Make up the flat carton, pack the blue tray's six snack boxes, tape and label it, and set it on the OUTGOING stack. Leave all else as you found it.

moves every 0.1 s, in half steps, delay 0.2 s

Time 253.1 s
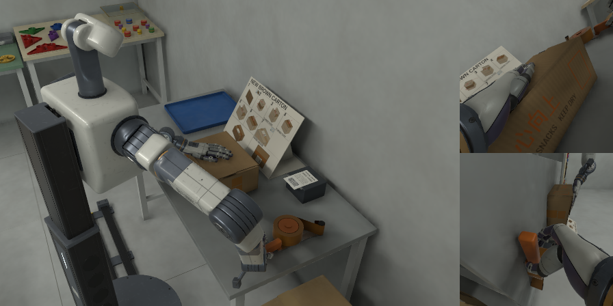C536 R528780493561567542443500582046t515516624i523577625m506577625r490540566l479539560e502672424 L479771594544589490411545510028t550395574i527357597m505346601r483355597l460377584e355744601

Rt500505500i500495500m500495500 Ll500503503
Ll500503504
Rt500505500i500495500m500495500 Lt502502501
Rt500504500i500495500m500495500 Ll500503503
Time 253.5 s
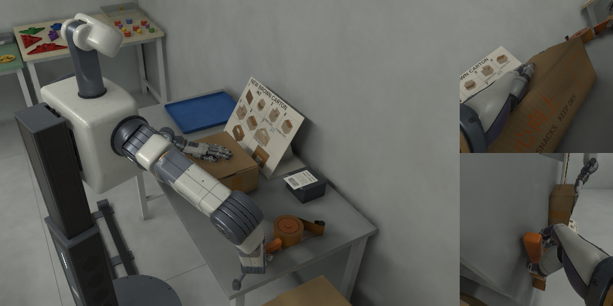C536 R528780493561567542443500582037t515520624i523573625m506573625r490540566l479539560e502672424 L479771594544589490411545510028t551394574i527357597m504346602r482355597l460377585e355744601

Rt500504500i500495500m500495500 Lt503502501l500502502
Rt500504500i500495500m500495500 Lr501512511l500502502
Rt500504500i500495500m500495500 Lt502501501l500503503
Rt500504500i500495500m500495500 Lt501501501
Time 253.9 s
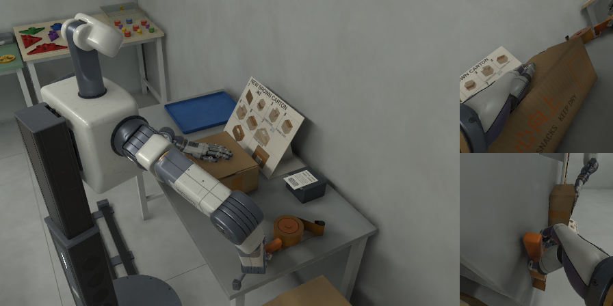C536 R528780493561567542443500582028t515524624i523568625m506568625r490540566l479539560e502672424 L479771594544589490411545510028t551395574i527357597m505347602r483355597l460377585e355744601

Rt500504500i500495500m500495500
Rt500504500i500495500m500495500 Lt500500501i499501502
Rt499500500i500499500m500498500
Rt501516496i499493498m500493497r500500499l500500499
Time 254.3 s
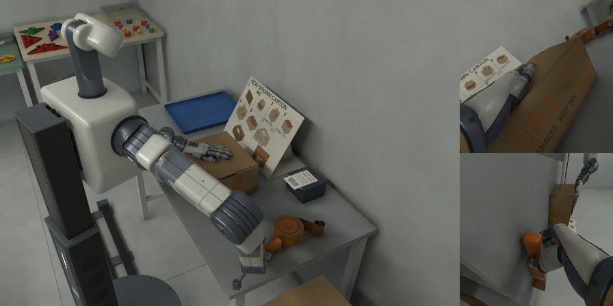C536 R528780493561567542443500582020t515528625i524562626m506562626r490540566l479539560e502672424 L479771594544589490411545510028t551395575i527357597m505347602r482355597l460377585e355744601

Rt503532487i498485494m500486493r500500497l500500497 Lt500501500i500503503m500506507l500503504
Rt506543478i497479491m499481489l501500497 Li500503504
Rt505541479m499481489r500500497 Lt501501500i500503503l500503503
Rt505541478i496478490m499479489r500500497l501501497 Lt499499500i500502502
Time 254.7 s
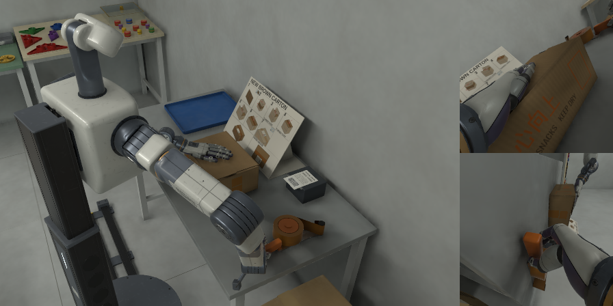C536 R528780493561567542443500582016t515531624i525561625m506561625r490540563l479539557e502672424 L479771594544589490411545510029t551395574i526357597m504347602r482355598l460377585e355744601

Li500503503m500506506
Rr500500497l500500498 Lt498499500i500501501m500505506
Rt505542478i493479491r500500497l500500498 Lt499500500
L494532499498500514500t501501500m500505505
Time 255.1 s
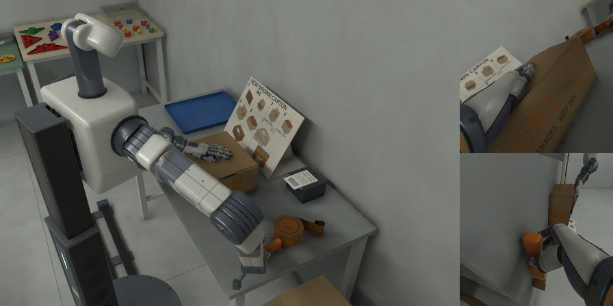C536 R528780493561567542443500582015t516529624i528560625m500560624r490540560l479540554e502672424 L479771594544589490411545510028t551394574i526356597m504346602r482355597l460377585e355744601

Lt501501501m500509509l501503504
Rr500501498l500501498 Lt500500501m500509508
R505484503504500497500 Lt499500501m500505505
R509454505507500491500t505543478i493478490m505480489 Lt499500501m500506505l500503503
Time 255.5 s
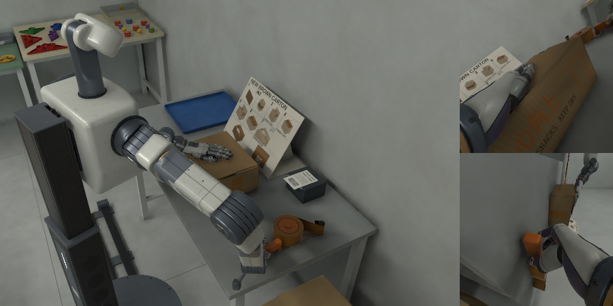C536 R528780493561567542443500582015t515529624i527560625m500560624r490541558l479540552e502672424 L479771594544589491411545510028t551394574i527356597m504347602r482355597l460377585e355744601

R514428510512500484500r499501499l500501499 Lt501501501
R518418515513500482500
R523420519513500482500 Lt502502501i501502502m500505506
R529424520514500484500t509543478i489481491r500502499 Lt502502501m500505505
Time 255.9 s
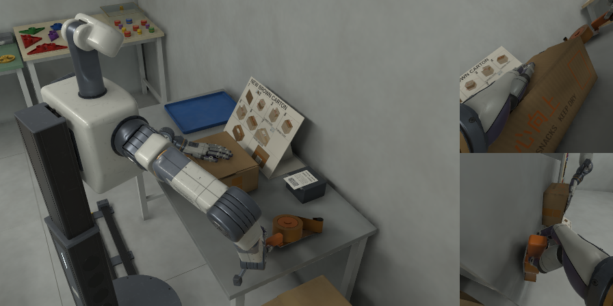C536 R530768494567558546443500582015t513530624i530556624m509563626r490541556l478542551e499664421 L479771594544589491411545509028t551395574i527356597m504347602r482355597l460377585e355744601

R534426523512500484500 Lt501501501m500505506r501511512
R538426527508500489500t515542478m495475486 Lt502501501m500507507
R530422524507500493500e476472485 Lt501501501m500506507
R518414513505500495500t516542478i490482491
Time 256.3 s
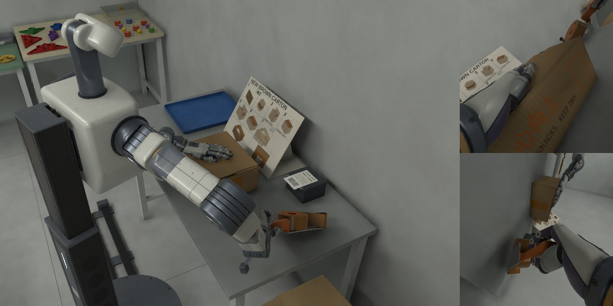C536 R537753499572549549443500582014t509531623i530554623m510564627r490543556l478542551e496657419 L479771594544589491411545509028t551395574i527357597m505347602r483355598l460377585e355744601

R505422503512502500500 Lr501511511
R500442498524504509500t516543477 Lt500500501i500501501l500502503
R495460497533506515500t514542477i496479490
R493464495537506517500t506542478i497476489m498480488 Lm499506506r501510510
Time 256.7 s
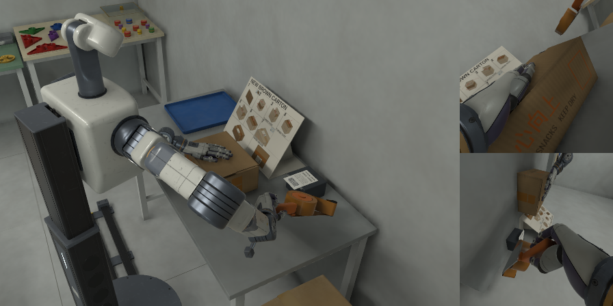C536 R538737500572546552445493583015t519531624i522561626m507560625r490543556l478542551e490650416 L479771594544589491411545509028t551395574i527357597m505347602r483355598l460377585e355744601

R487464496537504517500t499539479m498482489 Lt499500500i500501502r501510509l500502502
R485464494537502517500t494538481 Lt500501500r501511510l500503503
R481466493537500517500t489539480i492472486 Lr501510509l500502502
R480468491537498515500 Lt499500501i499503502r501511511l500502502
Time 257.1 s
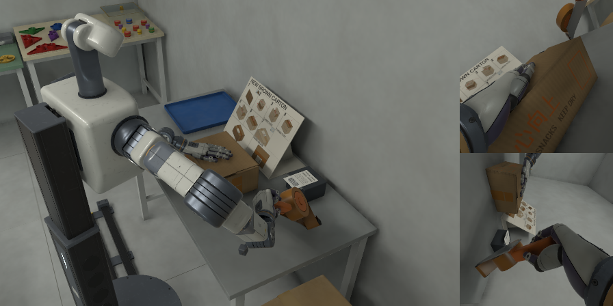C536 R535729499567541562451462578012t532532623i529562626m503556623r490543556l478542551e488648415 L479771594544589491411545509029t550395574i527356596m504347602r483355597l460377585e355744600

R480474489537496515500t487540480 Li499503503m499506507
R480482489539494516500t487539480i496474488 Li499502501
R480492491537490517500t486539480 Lt498500501r501512511l500503503
R483500492537486515500t485539480 Lt499500501l501503503
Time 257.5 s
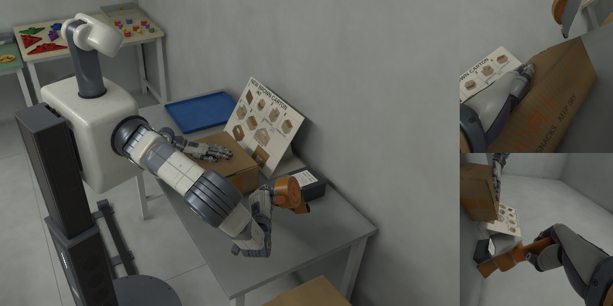C536 R531724496562533571455441567011t530532623i523562625m503556623r490543555l478542551e489650416 L479771594544589491411545509028t550394574i526357597m504346602r482355597l460377585e355744601

R485508494535484515500 Li500501502m500506507
R489518496533482515500t484541479 Li501501501
R492526497529476516500 Lt501501501i501502502m500507507
R496530501524472515500t485542478i493476489m502483490 Lm500508508l501503503
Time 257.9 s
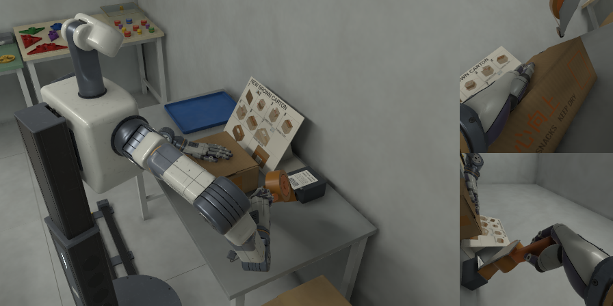C536 R527725495550522584457423546014t527530624i526561625m503558624r490544556l478542551e495658418 L479771594544589491411545509028t550394574i526357597m504346602r482355597l460377585e355744601

R501530506520470515500 Lt502502501i500503503m500508507r502512511
R504530512515468518500 Lt501501501i500503503m500506506r502512512l501503504
R506526515509468519500t495543478i493480490m502478488 Lt500500501i500503504m500506506l500504504
R511518519505468519500 Lt499500501l500503504
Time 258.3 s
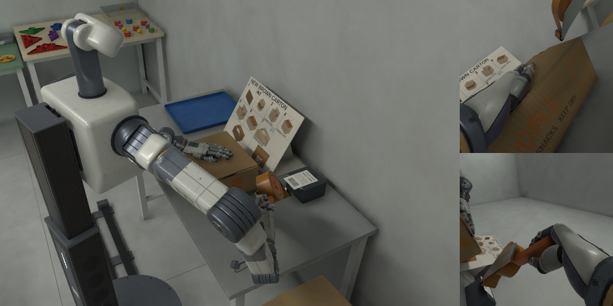C536 R525731496528515595459413526016t512528624i527556624m503562625r490544556l478542551e501670424 L479771594544589490411545509028t551395574i527358597m504347602r483356598l460378585e355744601

R511512521501466520500t508542480i494485492 Lt500501501l500503503
R511506523497468521500t517536484m500482491 Lt501501500i500501502r501511511l500502503
R514500524495470521500t525528489i497490496m500488495
R514494526493470523500 Lt502501500i500501501
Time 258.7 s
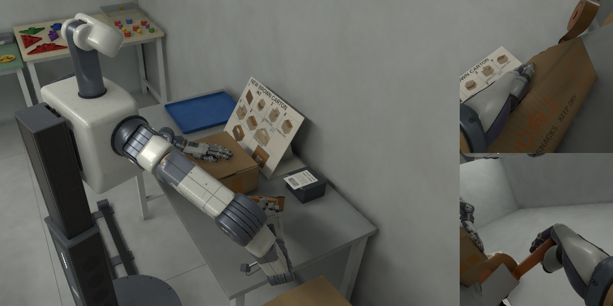C536 R526734500500518598469407518000t492546615i523548621m505549620r490543556l478542551e505677428 L479771594544589491411545509028t551395574i527357597m505347602r483355598l460377585e355744601

R516492526491470524500 Li500503503m500505506l500502502
R516488526489470524500t524529487i494488495m501488494 Lt501501501i500502502r501511511
R516488526489472524500 Lt500500501l500502501
R516484528487472524500 Li500501501r501511510l500502502
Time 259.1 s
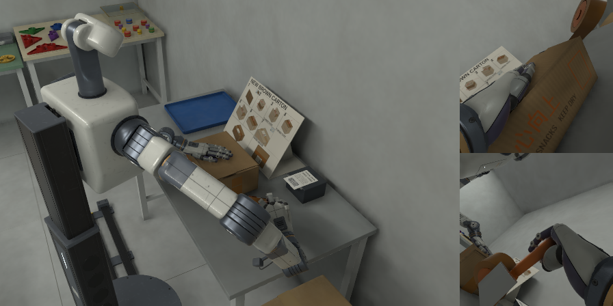C536 R527733504478523595479404519000t495546616i526549622m504548621r490543556l478542551e507680432 L479771594544589491411545509029t551395574i527357597m505346602r483355597l460377585e355744601

R516484528488472526500t524530485i494485492m500486492 Ll500503503
R516482528486472526500 Lm499505505
R513486522489480520500 Lt499500500r501512511
R508492513496490511500
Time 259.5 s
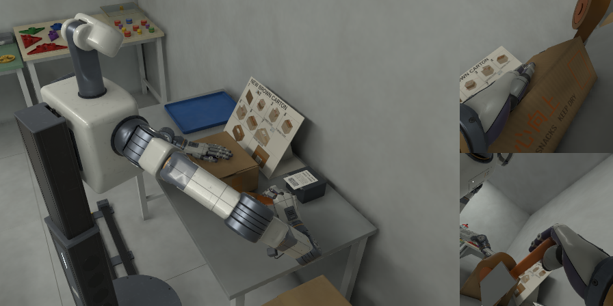C536 R529730509455527585491404525000t494546617i524550623m505548622r490543556l478542551e510683436 L479771594544589491411545509029t551395574i527356597m504346602r482355597l460377585e355744601

Li500502502m500506506
Lt500501501r501512512
hold
R502500500501502504500
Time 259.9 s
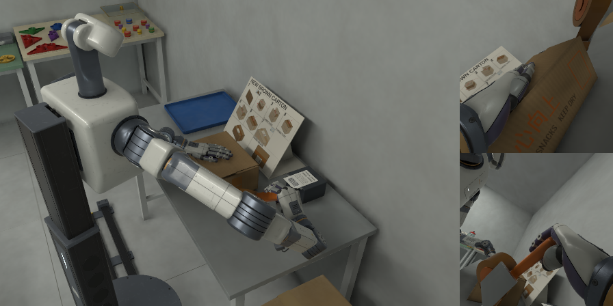C536 R530729510451527583493404528000t494546617i524550623m505548622r490543556l478542551e511683437 L479771594544589491411545510028t551395574i527357597m504347602r482355597l460377585e355744601

R506504499503508504500 Lt500500501
R510510497507514503500 Lm500506506
R510514497507518503500
R510514497507518503500 Lt500501501m500506507
R510514497507518503500e500502502 Lt499500501m500507507
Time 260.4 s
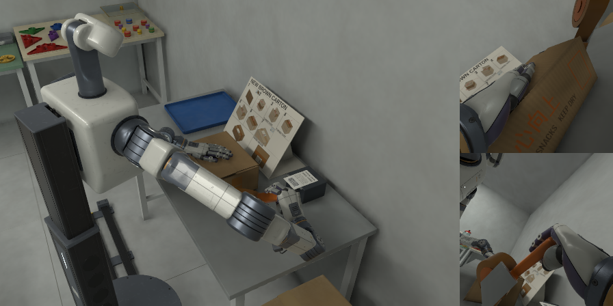C536 R531730509457525587497403526000t494546617i524550623m505548622r490543556l478542551e510684436 L479771594544589491411545509028t551395574i527357597m504347602r482355597l460377585e355744601

R510514497508518503500 Lm500506507
R510514499508518503500 Lt498500501
R510514497507518503500 Lt500501501i500501502
R508514499508520501500 Lt501501501
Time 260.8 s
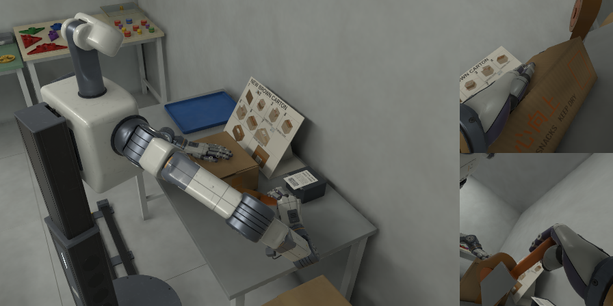C536 R533733509467521592500402522000t494546617i524550623m505548622r490543556l478542551e510685437 L479771594544589491411545509028t551395574i527357597m504347602r482355597l460377585e355744601

R504514499508518501500 Lt500501501
R500514502508518501500 Lt499500501i500500501
R498514502508518501500 Li500501501
R496516503508518499500 Li500502502
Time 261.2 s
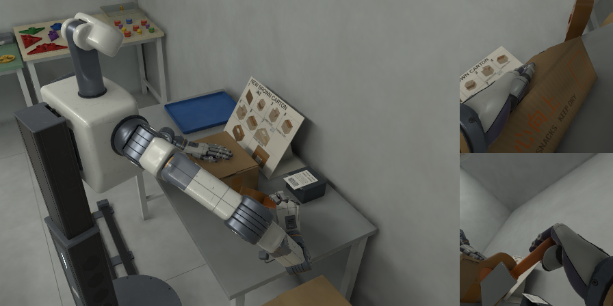C536 R535735508480517597502402518000t494546617i524550623m505548622r490543556l478542551e509686436 L479771594544589491411545509029t551395575i527356597m504346602r482355597l460377585e355744601

R496516503508518499500 Lt500501500
R497516505508518499500 Lt501501500i500502502
R497514505510518499500 Lt501500500i500501501
R496516503508516499500 Li500501500l501503503
